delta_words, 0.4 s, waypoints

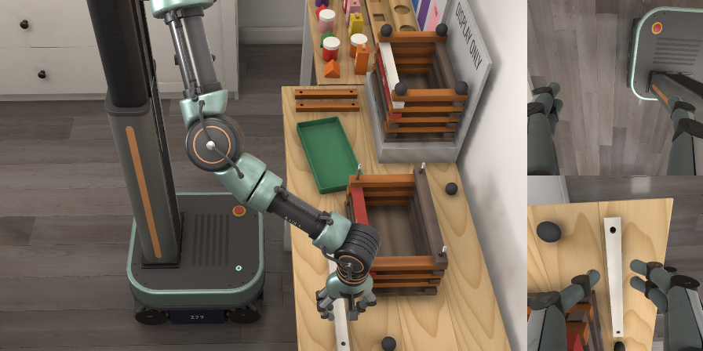R 174 1174 610, 0 100 0, -100 0 -3, 36, tips 0 -27 146, 12 26 147, -12 26 146. L -224 1367 1500, 0 100 0, 2 0 -100, 126, tips 0 75 145, 12 -74 147, -12 -74 147. Base. Camera 2044, 1 77 64, 100 -1 0

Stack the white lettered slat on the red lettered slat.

R left 1 down 28 away 45 tipaway 0 close 1t500501500i500500500m500500500 B500500500
